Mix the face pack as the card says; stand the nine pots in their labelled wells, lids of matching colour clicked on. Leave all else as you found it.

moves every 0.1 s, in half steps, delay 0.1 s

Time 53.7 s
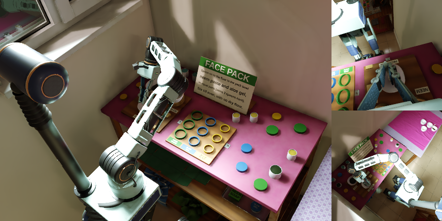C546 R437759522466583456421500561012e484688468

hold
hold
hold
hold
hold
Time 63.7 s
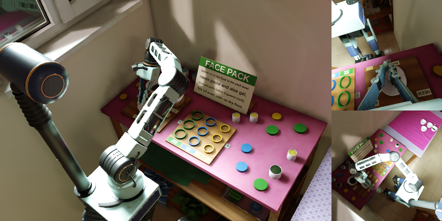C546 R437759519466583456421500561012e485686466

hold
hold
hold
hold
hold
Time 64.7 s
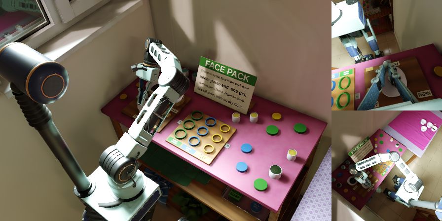C546 R435759519466583456421500561012e485686466

R493496489
R493494489502500498500
R493492489505500495500
R493488491507500495500e504480481
R493486489511500493500e503472475
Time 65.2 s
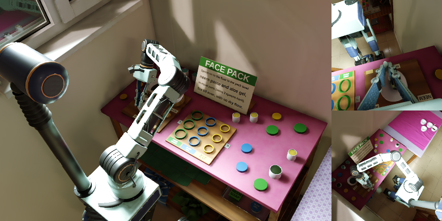C546 R433758516468585458421500561012e486683464

R490486487517500488500e498458468
R488484487520500485500
R489482491520500483500
R491480495522500483500
R496480497524498481500
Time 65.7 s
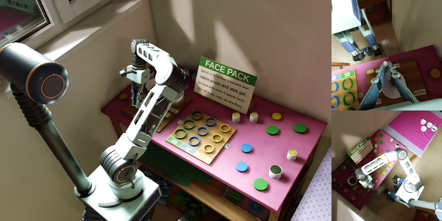C546 R430754513478593472421500561012e484671455

R517482504524500481500
R539486517520500485500
R562492530511500493500
R578496540
R586500543502500498500
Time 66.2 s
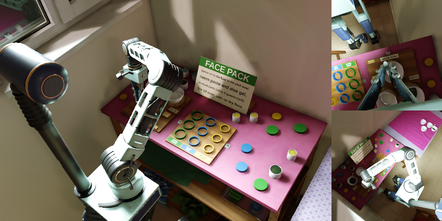C546 R437750516492599490421500561012e481661446

R584502541
R582504540500500500500e522534517
R576510539494500503500e522544527
R554520529489500507500
R527528519481500512500
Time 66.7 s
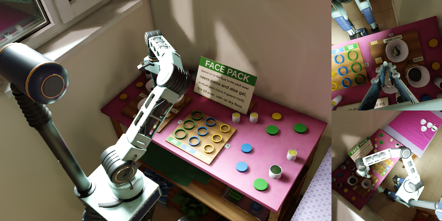C546 R460751527491599488421500561012e487670450

R512534515476500517500
R510538515474500519500
R507536509483500512500
R502528504
R500520502509500493500
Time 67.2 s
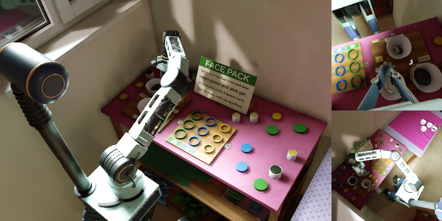C546 R465760532477592470421500561012e487687465

R500518502520500483500
R502514502526500481500
R504512503524500483500
R507512507520500485500
R505510507517500488500
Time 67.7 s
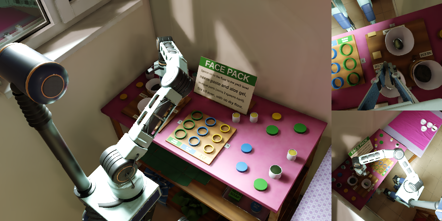C546 R465765532489598485421500561012e489679457

R502508504518500486500e503474473
R502506502522500483500
R500500500526500481500
R498498498528500480500
R497494494527500478500
